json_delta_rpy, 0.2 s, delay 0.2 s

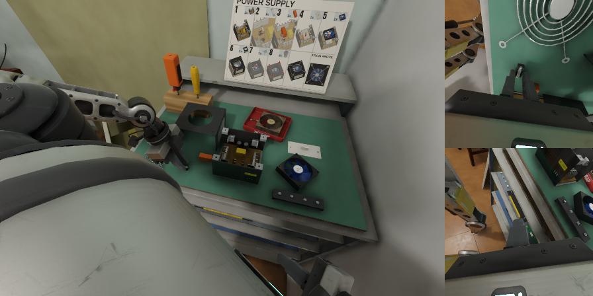R 231 -13 29, 17 76 -63, 86 20 47, 0. L 233 362 38, 17 -30 -94, 87 50 0, 16. Base. Head 44 51. Camera 95 53 506, 45 44 -78, 69 -72 0

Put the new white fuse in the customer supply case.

{"left": {"grip": 0.00}}
